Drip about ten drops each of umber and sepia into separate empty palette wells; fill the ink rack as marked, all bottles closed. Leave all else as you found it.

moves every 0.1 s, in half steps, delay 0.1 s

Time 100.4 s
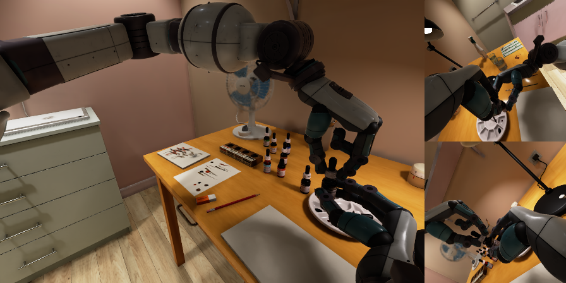C524 R554566328475499597597500525019t520536653i534575654m509576655e466624205 L555555331501600501422500562005t522462653i524428654m509444578e447484419

Rt501509498i499496499m500495498 L500498500500496500500
R500498496t500499500i500501500m499500500 L499498497500490500500
R503500490m499501500 L500500500500486500500
R508502486i500501500m500501500 L499500502500480500500
R510502478t500500499i500501500m500501500 L498500504500476500500
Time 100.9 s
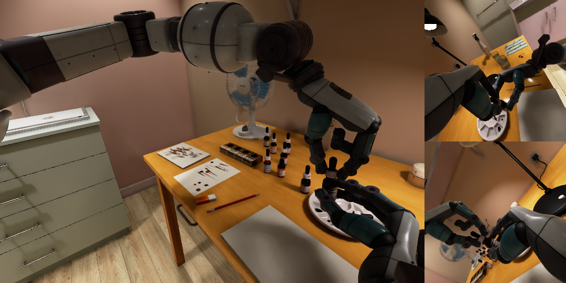C524 R555566328475499597597500525023t520533654i534576655m508577655e466624205 L555555331501600500417500556005t522462653i524428654m509444578e447482419

R511502472t500498500i500504500m500504500 L495500513500472500500
R511502472498500499500t500495500i500507500m500508500 L492502527499468502500
R509502480t501493500i500510500m500510499 L485506553496466503500e464490517
R507500488t501491500i500511500m500511499 L481512578495468502500e444500529
R503500495t501494500 L474516599490476501500e424520541
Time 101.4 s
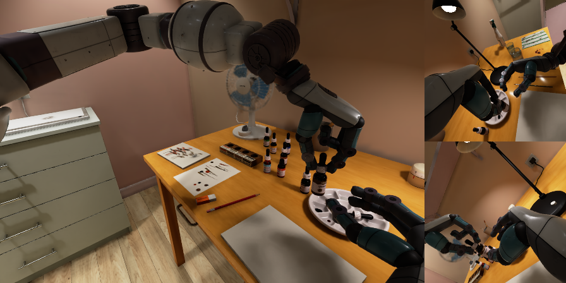C524 R558567322475500597597500525033t520530653i534583655m509584655e468622198 L554556337500600499406500533005t522462653i524428654m509444578e442478420

Ri500505500 L470520614486482504500e413530544
L467522623485482503500e407534541
R500500500 L467522625485484503500e408538536
L465522624485484503500e414536529
L467522623486484504500e419538524
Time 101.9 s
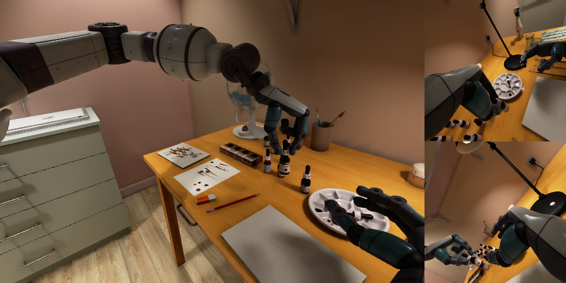C524 R558567321475500597597500525047t521524653i534591655m508591654e468621197 L545561370498599485401500513005t522462653i524428654m509444578e419486431

L467522623486484504500e423540520
L467522623486484501500e431536515
L465524624484484500500e433536511
L465522624485484499500e439536508
L467522625487484500500e443532505
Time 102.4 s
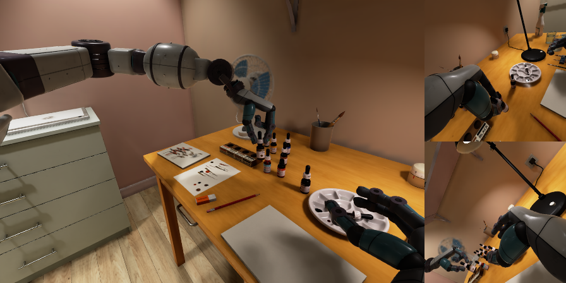C524 R558567321475500597597500525047t521524653i534591655m508591654e468622197 L535567403500596471400499498005t522462653i524428654m509444578e399496436

L467524625487484500500e451532503
L466526622485484499500e462536502
L466522622485484499500e468530501
L467522612487484500500e475528500
L473516601489486499500e488522501
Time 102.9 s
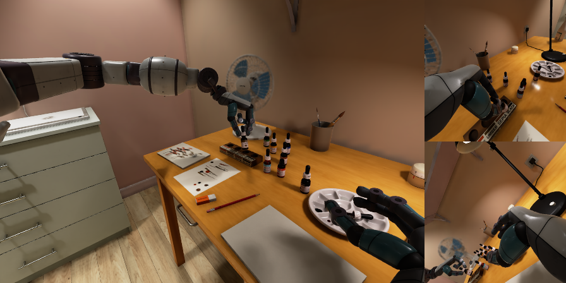C524 R558567321475500597597500525047t521524653i534591655m508591654e468622197 L527573433505591459401499485005t522462653i524428654m509444578e387505437

L480514575491490500500
L486510551496492500500
L494506524
hold
L500498500500500500500
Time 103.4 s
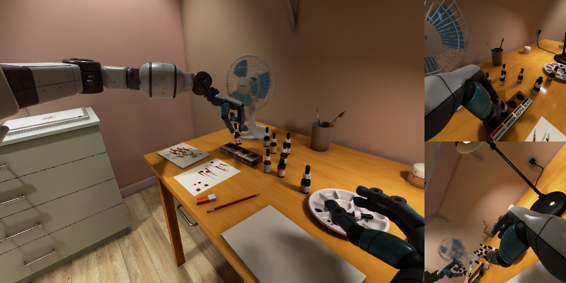C524 R558567321475500597597500525047t521524653i534591655m508591654e468622197 L522576451509588454403498476005t522462653i524428654m509444578e384510436

hold
L500500500
hold
hold
L498506499498500499500
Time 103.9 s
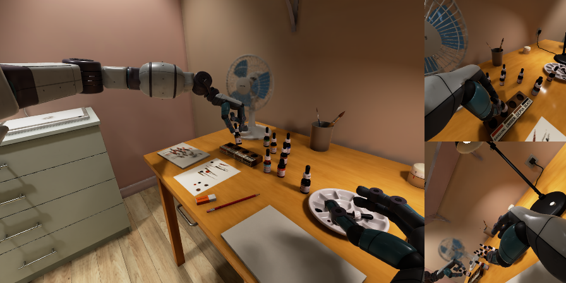C524 R558567321475500597597500525047t521524653i534591655m508591654e468622197 L522576451509588454403498476005t522462653i524428654m509444578e385510437

L496514500t501481494i503518494
L492520502496500498500t501483495i502516495
L494522503t501484495i502515495
L495520504t502486496i503514495
L499512506t502487496i502514495
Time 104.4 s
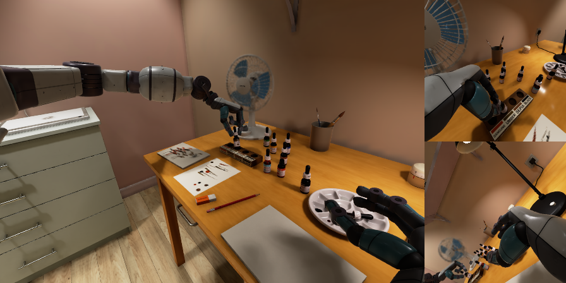C524 R558567321475500597597500525047t521524653i534591655m508591654e468622197 L521581451510587452403498476005t521461653i524427655m509444578e384512436

L501506503506498501500i502513495
L502502496514498503500
L503498486526500507500t502487496e497466501
L503496477534500509500i502513496e502454501
L508496473534500509500t502488497
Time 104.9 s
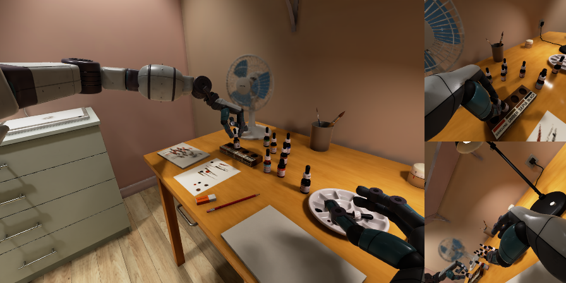C524 R558567321475500597597500525047t521524653i534591655m508591654e468622197 L521582450507593464403498475005t521462653i524427654m509444578e383509436

L507500474531500510500
L506508476527500508500
L505508478526500507500
L504508480521500507500
L504508484516500504500
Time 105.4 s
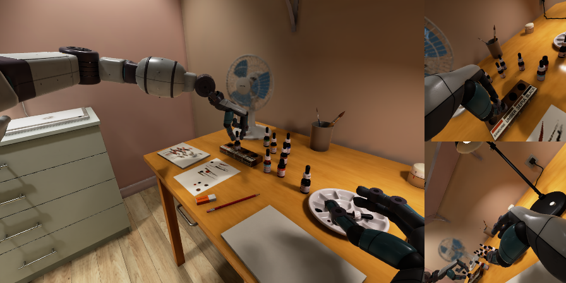C524 R558567321475500597597500525047t521524653i534591655m508591654e468621197 L523583445501599490403498475005t522462653i524427655m509444578e385501436

hold
hold
hold
hold
hold
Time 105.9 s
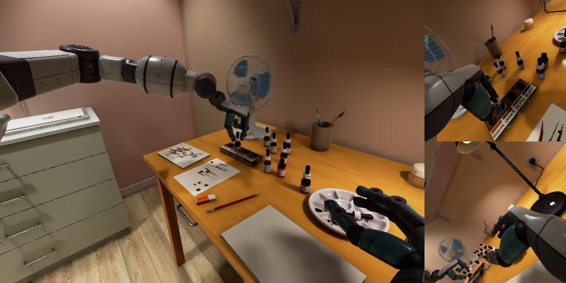C524 R558566321475500597597500525047t521524653i534591655m508591654e468621197 L523583444500600495403499475005t521462653i524427655m509444578e386500436

L500508500
Lt502486496i502514495
L500504500t502484495i503516494
L500498500t502483495
L500486500e500488500
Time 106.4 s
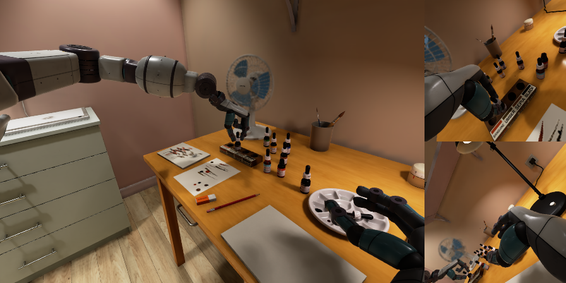C524 R558567321475500597597500525047t521524653i534591655m508591654e468621197 L523583444500600495403499475005t521462653i524428654m509444578e386500436

L500472500
L501456494
Rm501500500 L504448484500498500500
L509452466500496500500
L517458448499492502500e513474498
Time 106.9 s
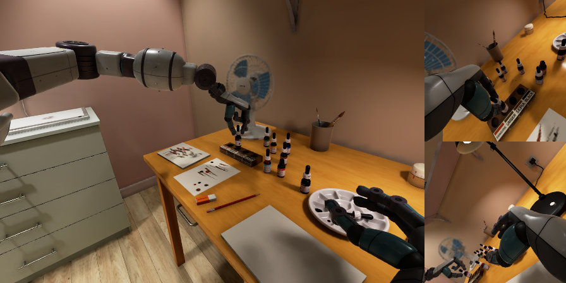C524 R558566321475500597597500525047t521524653i534591655m509591654e468622198 L524573441500600495404499473005t521462653i525428654m509444578e385496436

L525468420499488502500e524470497
L530476398500484500500e540476497
L533484384499482502500e552480496
L535484380499482502500e565478494
L536486379499480502500e578476490
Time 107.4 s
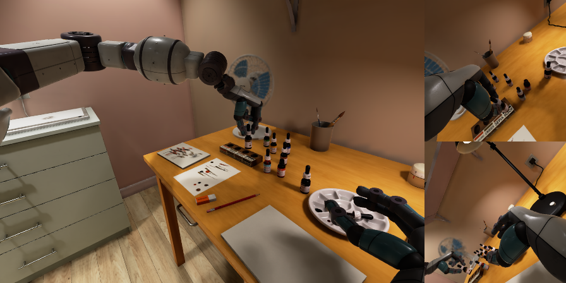C524 R558567321475500597597500525047t521524653i534591655m509591654e468622197 L531566417500600494408498461005t521462653i525428654m509444578e393490435

L536484379500480500500e585478487
L536484379500480500500e592476481
L536484379500482500500e600474475
L539484378499482502500e605476470
L536486379497480501500e606476464
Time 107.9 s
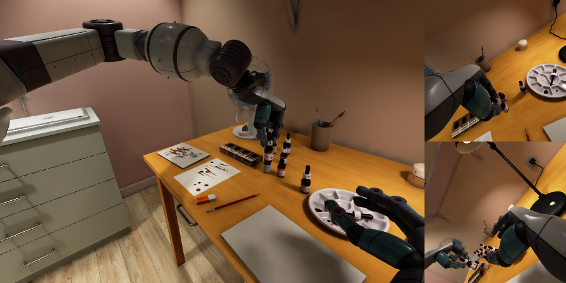C524 R558567321475500597597500525047t521524653i534591655m509591654e468622198 L541562384502600494417498445005t521462653i525428654m509444578e416484431

L533488384500480500500e608476456
L534486387500482500500e606478451
L535486385499484502500e609478441
L536486383499482502500t503483495e609478434
L531486392500484500500e598482432
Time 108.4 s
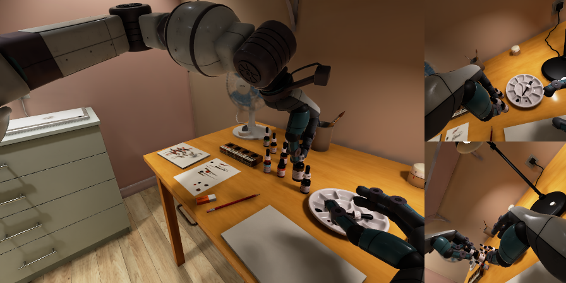C524 R558567321475500597597500525047t521524653i534591655m509591654e468621197 L550558352503600493427497431005t521462653i525428654m509444578e445478419

L526488410500486500500e582488437
L519490435500490500500e557492453
L513494459500494500500e537498470
L505498482e517500486
Le505500496
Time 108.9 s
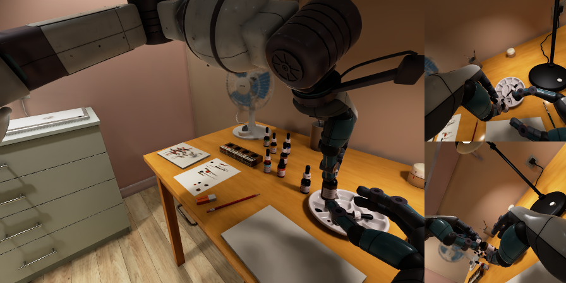C524 R558566321475500597597500525047t521524653i534591655m509591654e468622197 L556556334503600494435498424005t522462653i525428654m509444578e464475404

L500500500
hold
L500500500
hold
hold
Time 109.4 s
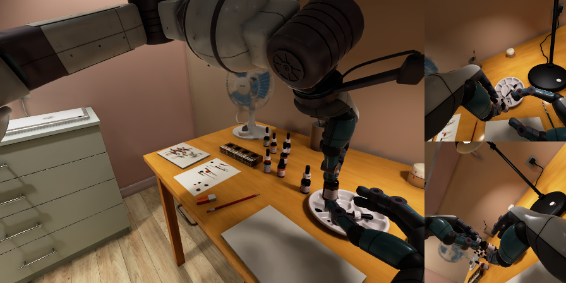C524 R558567321475500597597500525047t521524653i534591655m509591654e468621197 L556556333504600494435498424005t522462653i525428654m509444578e465475404

R498500508
R496500516
R493502530
R491502538t500502500i500498500m500499500
R490500535t500505500i500495500m500496500
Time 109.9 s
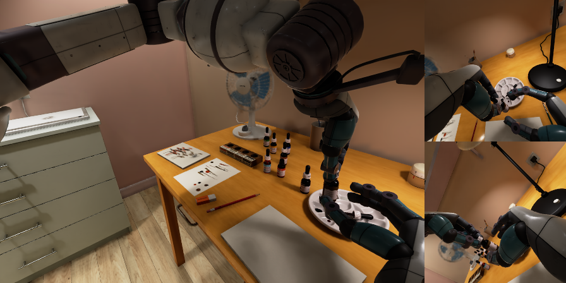C524 R557567325475500597597500525047t521524653i534591655m509591654e468622200 L556556333503600494435498424005t522462653i525428654m509444578e465475404

R493500526i500495500
Rt500504500i500495500m500496500
R498500504t500504500i500495500m500496500
Ri500495500m500496500
Rt500504500i500495500m500496500
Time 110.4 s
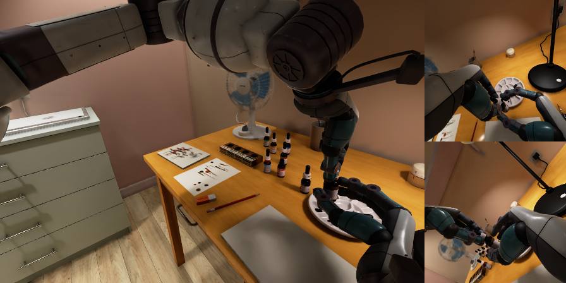C524 R556567330475500597597500525034t522530653i534584655m509586654e468623206 L556556333504600494435498424005t522462653i525428654m509444578e465475404

Rt500504500i500495500m500496500
Rt500504500i500495500m500496500
Rt500504500i500495500m500496500
Rt500499500i500497500m500496500
Ri500500499m500496501
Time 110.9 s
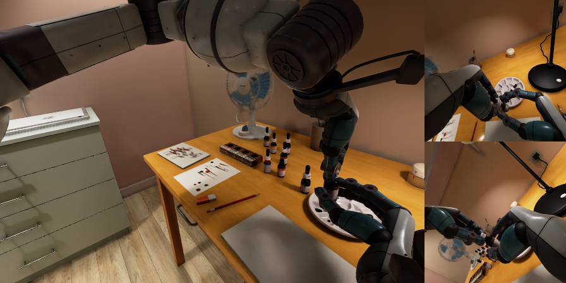C524 R556567330475500597597500525024t522534653i534578655m509579654e467623206 L556556333504600494435498424005t522462653i525428654m509444578e465475404

Rm500495500
Rm500495500
Rt500506499i499498500m499497499
Rt501519495i498492498m499493496
Rt502531490i498486496m499488494
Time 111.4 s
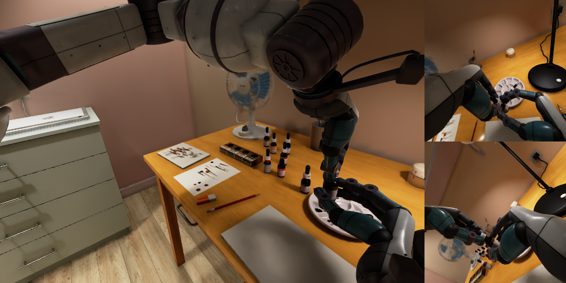C524 R556567330475500597597500525023t522533653i534577654m509576655e467623206 L556556333503600494435498424005t522462653i525428654m509444578e465475404

Rt503533489i498485495m499485493
hold
Ri498485495
Lt503480494i502518494
L500500500500504500500t504479493i503520493
